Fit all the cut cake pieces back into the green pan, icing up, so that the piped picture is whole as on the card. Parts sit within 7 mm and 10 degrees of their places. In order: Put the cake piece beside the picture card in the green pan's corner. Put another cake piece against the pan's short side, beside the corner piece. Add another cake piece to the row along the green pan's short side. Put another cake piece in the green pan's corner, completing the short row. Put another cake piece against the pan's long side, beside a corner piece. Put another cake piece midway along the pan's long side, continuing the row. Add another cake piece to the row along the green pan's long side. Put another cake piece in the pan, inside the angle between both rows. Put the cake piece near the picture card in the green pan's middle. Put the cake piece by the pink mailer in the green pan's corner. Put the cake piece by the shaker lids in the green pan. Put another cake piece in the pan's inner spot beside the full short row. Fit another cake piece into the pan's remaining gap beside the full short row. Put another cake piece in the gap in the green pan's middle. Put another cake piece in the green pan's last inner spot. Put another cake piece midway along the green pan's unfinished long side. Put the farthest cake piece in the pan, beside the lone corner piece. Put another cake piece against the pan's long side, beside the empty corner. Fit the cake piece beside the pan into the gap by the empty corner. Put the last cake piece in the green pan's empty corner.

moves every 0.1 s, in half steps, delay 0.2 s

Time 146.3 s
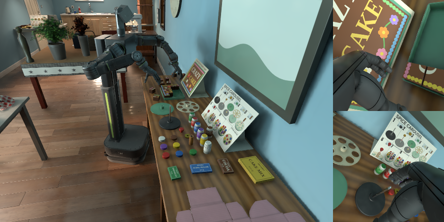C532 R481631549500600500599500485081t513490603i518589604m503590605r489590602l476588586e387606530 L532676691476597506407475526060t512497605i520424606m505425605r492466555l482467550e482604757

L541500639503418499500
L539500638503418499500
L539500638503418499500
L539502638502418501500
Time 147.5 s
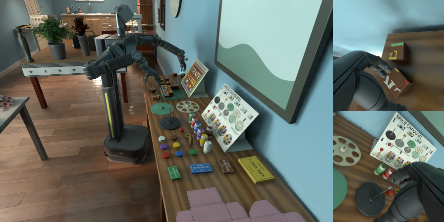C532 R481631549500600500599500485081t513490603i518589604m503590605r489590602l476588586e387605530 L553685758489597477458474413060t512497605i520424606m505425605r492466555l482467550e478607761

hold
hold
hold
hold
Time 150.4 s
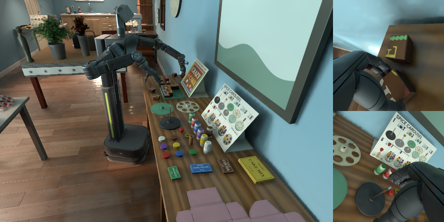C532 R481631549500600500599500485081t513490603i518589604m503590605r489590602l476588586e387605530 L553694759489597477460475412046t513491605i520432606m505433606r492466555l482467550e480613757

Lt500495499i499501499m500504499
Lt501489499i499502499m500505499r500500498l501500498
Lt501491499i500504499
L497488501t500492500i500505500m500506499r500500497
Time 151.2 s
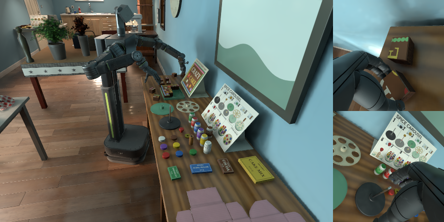C532 R481631549500600500599500485081t513490603i518589604m503590605r489590602l476588586e387605530 L553690759489597477460475412041t513489605i520435605m505435605r492466552l483467547e479610759

L486406457500532500500r500500498l500500498
L479432435500550500500
L474462414499564502500
L470484402499572502500t500492499r499499499l500499499
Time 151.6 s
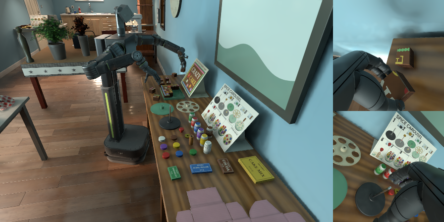C532 R481631549500600500599500485081t513490603i518589604m503590605r489590602l476588586e387605530 L551674752486597480446476420040t513489605i520436605m505436605r492467550l482467545e475603765

L470494395499578502500
L468498394500578500500t500491499i500505500m500505499
L467500393500580500500e505498496
L465500392499580502500m500506499r500499499l500499499e510494492
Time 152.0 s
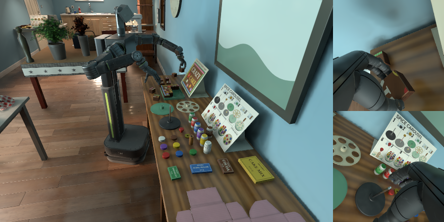C532 R481631549500600500599500485081t513490603i518589604m503590605r489590602l476588586e387605530 L546672733478597490414476456039t513488605i520436606m505436605r491466549l482466544e473602766

L465498392497580501500
L467498393497578501500
L467498393498578499500
L467500393500580500500
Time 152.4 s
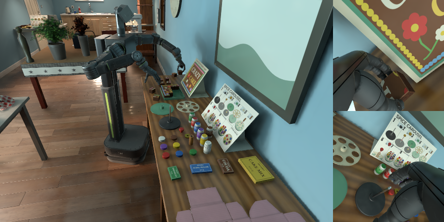C532 R481631549500600500599500485081t513490603i518589604m503590605r489590602l476588586e387605530 L541672717475597499403475494038t512488605i520437606m505437605r492465548l482465543e475601765

L465500392500580500500
L464500393497578501500e532500466
L465500394497578501500e537498460
L465498394497578501500
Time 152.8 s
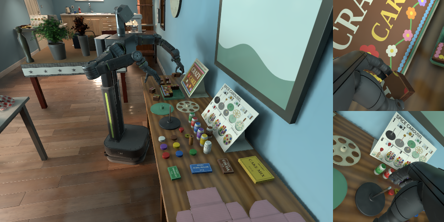C532 R481631549500600500599500485081t513490603i518589604m503590605r489590602l476588586e387605530 L535672699478597511411475539038t512488605i520437606m505437605r492465548l482465543e480602760

L465498394500578500500
L464502393500578500500t502492499i499504499m500504499r500499499
L463512395498578499500
L465522399497576501500
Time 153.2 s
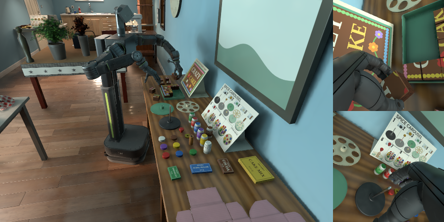C532 R481632549500600500599500485081t513490603i518589604m503590605r489590602l476588586e387605530 L530672681485597520439474575038t513488605i520437606m505437605r492465548l482465543e487603751

L466534407497570501500
L472536423498558499500e529520435
L479532445498542499500
L488522468498526499500
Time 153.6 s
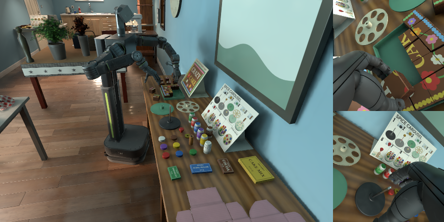C532 R481632549500600500599500485081t513490603i518589604m503590605r489590602l476588586e387605530 L525678663495597525479475595038t514488605i520437605m505437605r492464547l482465543e493607739

L493512486t499492499
L497504498500504500500
hold
hold
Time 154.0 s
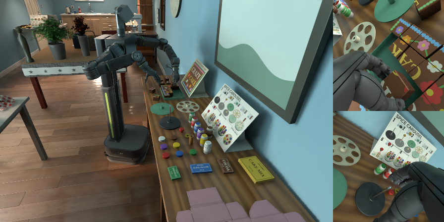C532 R481632549500600500599500485081t513490603i518589604m503590605r489590602l476588586e387605530 L524680660497597525487475596038t513487604i520437605m505437605r492464547l482465543e495608735

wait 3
L498498503
hold
L498498503
hold
hold
L499514502
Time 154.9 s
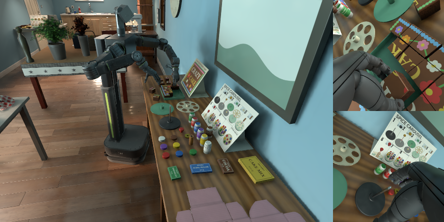C532 R481632549500600500599500485081t513490603i518589604m503590605r489590602l476588586e387605530 L524680660497597525487475596038t513487604i520437605m505437605r492464547l482465543e495608735

L502532501
L500546500
L499552502
L495544504
L491532506
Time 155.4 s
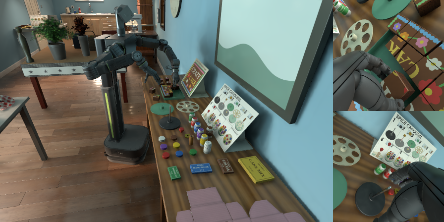C532 R481632549500600500599500485081t513490603i518589604m503590605r489590602l476588586e387605530 L524686660497597525487475596038t513487604i520437605m505437605r492464547l482465543e494612734

L491518506
L492510504
hold
hold
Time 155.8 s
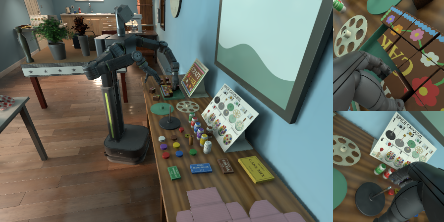C532 R481632549500600500599500485081t513490603i518589604m503590605r489590602l476588586e387605530 L523691660497597525487475596038t512488604i520437605m505437605r492464547l482465543e494614734

hold
hold
hold
Lt501496500i500502500m500502500
L499498502t500501500i500501500m500501500
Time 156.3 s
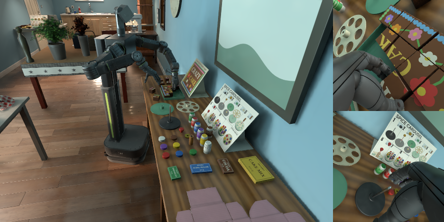C532 R481632549500600500599500485081t513490603i518589604m503590605r489590602l476588586e387605530 L523692660497597525487475596038t512488604i520437605m505437605r492464547l482465543e494614734

L498492499i500499500m500499500
L499486497t500502500i500498500m500498500
L499472502t500502500i500497500m500497500
L496458509t500503500i500496500m500496500
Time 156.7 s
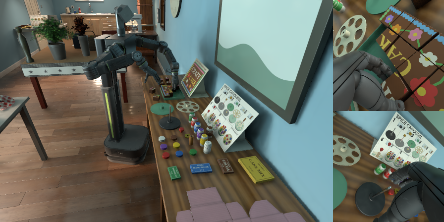C532 R481632549500600500599500485081t513490603i518589604m503590605r489590602l476588586e387605530 L523690660497597525487475596041t512489604i520435606m505435606r492464547l482465543e494614734

L493436524500502500500t500508500i500491500m500491500r500501504l500501503
L485422543500504500500t500509500i500489500m500489500r500501503e487452551
L478434572500508500500r500502506l500501505
L469460595500512500500r500501504
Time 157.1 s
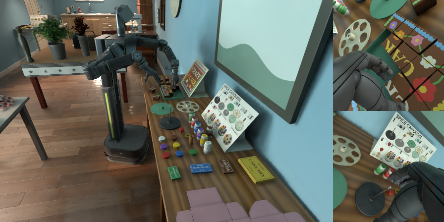C532 R481632549500600500599500485081t513490603i518589604m503590605r489590602l476588586e387605530 L522681663497597525488475596056t512496605i520427606m506427606r492465550l482466545e493609739

L463492615499514502500r500501504l501501503
L462514624501516503500l501501502
L463534622501514503500r500500502l500500501
L466544610502514501500l500500501
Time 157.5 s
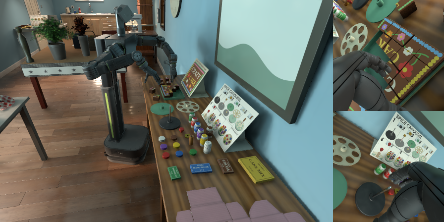C532 R480632549500600500599500485081t513490603i518589604m503590605r489590602l476588586e387605530 L517677681499597524495476597064t512500604i520423606m505423606r492466554l482467549e484606754

L472544585502510501500e455506545
L481536557e473502525
L489522531500504500500
L495510514500502500500
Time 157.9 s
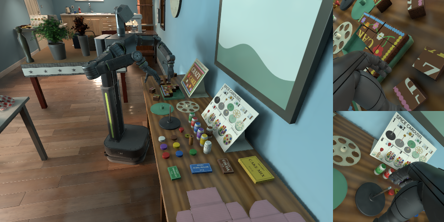C532 R480631549500600500599500485081t513490603i518589604m503590605r489590602l476588586e387605530 L512685697501597525501475597064t512500604i520423606m505423606r492466556l482467550e475607763

hold
hold
hold
L498520499
L497540498502500501500
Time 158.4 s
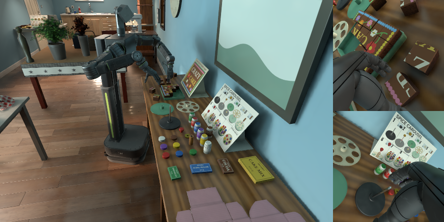C532 R481632549500600500599500485081t513490603i518589604m503590605r489590602l476588586e387605530 L511686698501597525502475597064t512500604i520423606m506423606r492466556l482467550e475607764

L497548498
L498540499
L497524501
hold
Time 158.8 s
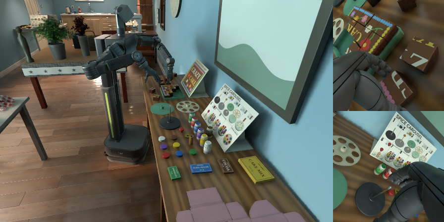C532 R481632549500600500599500485081t513490603i518589604m503590605r489590602l476588586e387605530 L511693698500597525503475597064t512500604i520423606m506423606r492466556l482467550e476610762

hold
L499500502
hold
Lt500497500i500502500m500502500
Lt500495500i500504500m500505500
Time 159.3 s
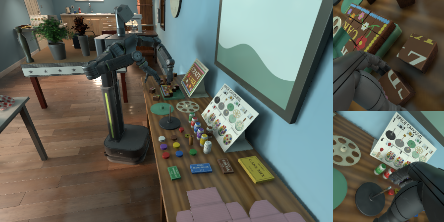C532 R481631549500600500599500485081t513490603i518589604m503590605r489590602l476588586e387605530 L511694698500597525503475597064t512500604i520423606m506423606r492466556l482467550e476611762

hold
Lt500495500i500504500m500505500
Lt500495500i500504500m500505500
Lt500495500i500504500m500505500
Lt500495500i500504500m500506500
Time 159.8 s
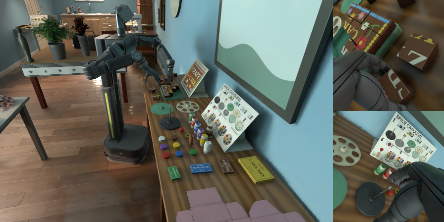C532 R481631549500600500599500485081t513490603i518589604m503590605r489590602l476588586e387605530 L511694698500597525503475597054t512494604i520428606m505428606r492466556l482467550e476611762

Lt500501500i500505500m500500499
Lt500498500i500500499m500502499
Lt501493500i500501500m500503499r500500499l500500499
L497496501t501489500i500502500m500505500r500500497l501500498
L497476501m500504499
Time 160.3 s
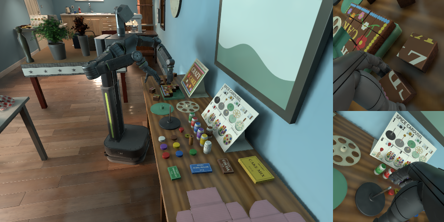C532 R481631549500600500599500485081t513490603i518589604m503590605r489590602l476588586e387605530 L511694698500597525503475597049t512493604i520431605m505431605r492466556l482467550e476611762

L498452499i500504500m500506499l501500498
L503420495i500505500r500500498l500500498
L506398487500498500500t500493499r500500498e497458512
L519400469500496500500r500500498l500500498e513462495
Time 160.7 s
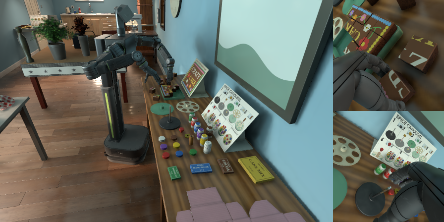C532 R481632549500600500599500485081t513490603i518589604m503590605r489590602l476588586e387605530 L511690698500597525502475597046t513490605i520431605m506431605r492466553l483467548e475608763

L532416446500494500500e534472472
L548448422500490500500r500500498l501499498e555488443
L559476407500488500500e567500422
L565500397500486500500t500491499i499505499m500506499r500499498e570510407
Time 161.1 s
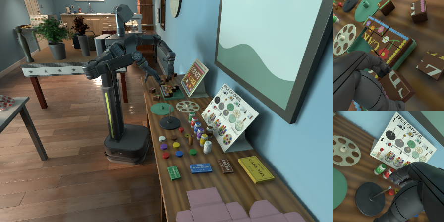C532 R480631549500600500599500485081t513490603i518589604m503590605r489590602l476588586e387605530 L515674692500597525500475597045t513490604i520432606m506433605r492466551l482467546e480603760

L566514395500486500500e566516400
L562528402498486499500l499499499e557522398
L555536412499488497500
L542536432499492497500
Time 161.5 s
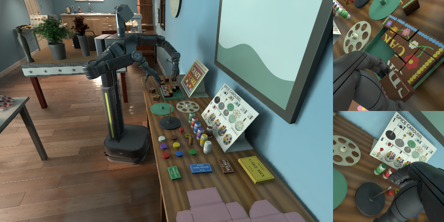C532 R481632549500600500599500485081t513490603i518589604m503590605r489590602l476588586e387605530 L528674672496597526491474596043t512489604i520433605m506433605r492466549l482466544e491605743

L527530453499494497500r499499499
L513520477
hold
hold
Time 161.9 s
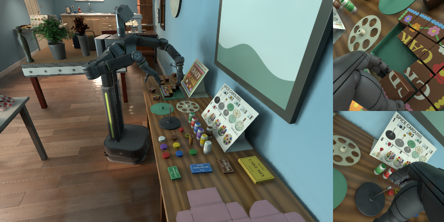C532 R481632549500600500599500485081t513490603i518589604m503590605r489590602l476588586e387605530 L534679662496597526487474596043t512489604i520433605m506434605r492465548l482465544e496609732

L499500502
hold
L499502502
L499516502498502499500
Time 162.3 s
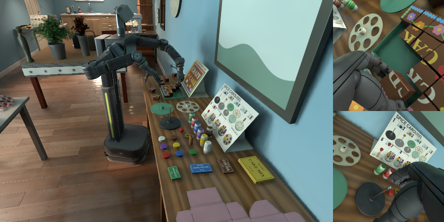C532 R481632549500600500599500485081t513490603i518589604m503590605r489590602l476588586e387605530 L535680662496597525487474596042t512489604i520433605m506434605r491465548l481465544e496609732

L499530502
L494532501
L490528500
L490520500
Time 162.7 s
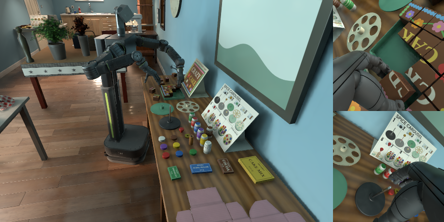C532 R481632549500600500599500485081t513490603i518589604m503590605r489590602l476588586e387605530 L535684662497597525487475596042t512489604i520434605m506434605r491465548l481465544e495611731

L493514500
L497516501
L499520502
L498522506
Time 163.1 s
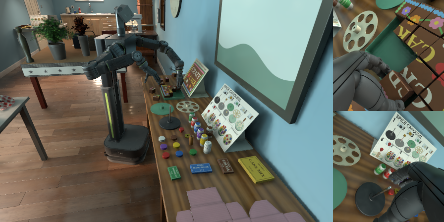C532 R481632549500600500599500485081t513490603i518589604m503590605r489590602l476588586e387605530 L533688662497597525487475596042t512489604i520434605m506434605r491465548l481465544e495613730

L499520509
L497514508
hold
L497506505
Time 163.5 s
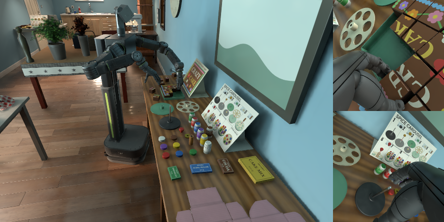C532 R481632549500600500599500485081t513490603i518589604m503590605r489590602l476588586e387605530 L534691662497597525487475596042t512489604i520434605m506434605r491465548l481465544e495615730

hold
hold
hold
hold
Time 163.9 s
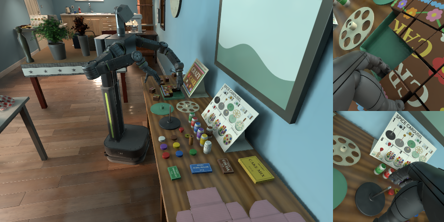C532 R481632549500600500599500485081t513490603i518589604m503590605r489590602l476588586e387605530 L533692662497597525487475596042t512488604i520434605m506434605r491465548l481465544e495615730

L499498502t500494500i500502500
Lt500498500i500501500m500501500
L498492499t500501500i500499500m500499500
L498486499t500501500i500499500m500498500
L499472502t500502500i500498500m500498500e504480505
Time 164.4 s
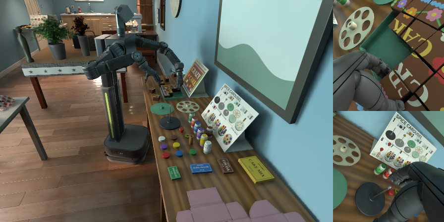C532 R481632549500600500599500485081t513490603i518589604m503590605r489590602l476588586e387605530 L534692662497597525487475596044t512489604i520433605m506433605r491465548l481465544e495615730

L497458508500498500500t500503500i500497500m500497500
L499436523500488500500t500507500i500492500m500493500r500500501l501501502
L496422541499476502500m500493500r501502503l500501502
L496434570499460502500r500501505l501502503
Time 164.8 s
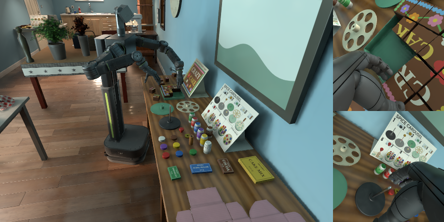C532 R481632549500600500599500485081t513490603i518589604m503590605r489590602l476588586e387605530 L533684664496597525484475595053t512494604i520427605m506428605r491465548l482466544e495611733

L495458593499444502500l500501505
L495482610500432500500r500500502e455474588
L496494620500426500500r500500502l500500503e450476584
L496498623499424502500e441486583
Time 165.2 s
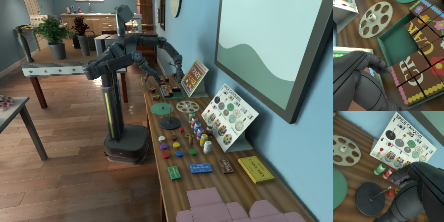C532 R481632549500600500599500485081t513490603i518589604m503590605r489590602l476588586e387605530 L533677677490597522458476587060t512497604i520424605m506424605r491466553l482467549e489605747

L495500625501422503500r500500502e437492578
L493500624501422503500e439492568
L492500625502422501500
L493500624500424500500r500500501
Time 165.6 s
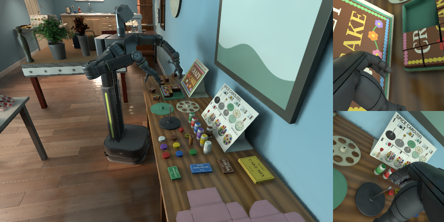C532 R481632549500600500599500485081t513490603i518589604m503590605r489590602l476588586e387605530 L532677699480597515423475559060t512497604i520424605m506424605r492466555l482467550e479603761

L492500625500424500500
L493500624502424501500
L495498625502422501500
L493500624502422501500
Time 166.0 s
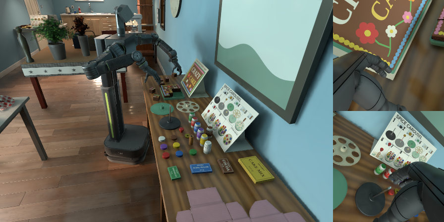C532 R481631549500600500599500485081t513490603i518589604m503590605r489590602l476588586e387605530 L531677720476597504405475518060t512497604i520424605m506424605r492466555l482467550e467602771

L492502625500422500500
L492508625500424500500
L491518624502424501500
L491532617502428501500
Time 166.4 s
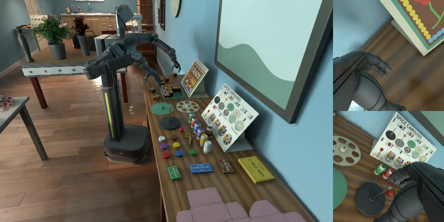C532 R481631549500600500599500485081t513490603i518589604m503590605r489590602l476588586e387605530 L530677741476597492407475473060t512497604i520424605m506424605r492466556l482467550e458601776

L492542604502434501500
L495540579502450501500
L496532553503466499500e507500497
L498520528
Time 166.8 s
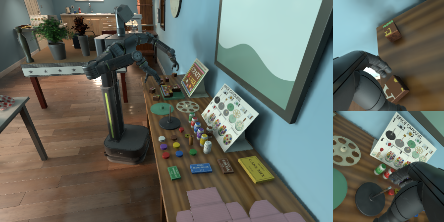C532 R481631549500600500599500485081t513490603i518589604m503590605r489590602l476588586e388605530 L529684760481597483427474437060t512497604i520424605m506424605r492466556l482467550e456602777

hold
L498502503500498500500
hold
hold
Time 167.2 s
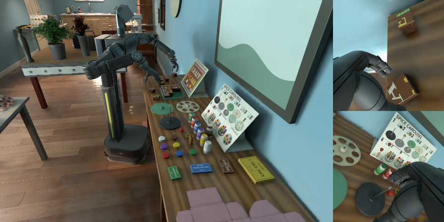C532 R481631549500600500599500485081t513490603i518589604m503590605r489590602l476588586e388605530 L529686763482597482430475433060t512497604i520424605m506424605r492466556l482467550e457602777

L497518498501498498500t500497500i500504500m499503500
L497536498t501495501i500503501m499502500
L495544497500498500500t501490500i500505500m500504499r500500498l501500498
L497538498500498500500t500498500i500501500m500501500r500500499l501500500
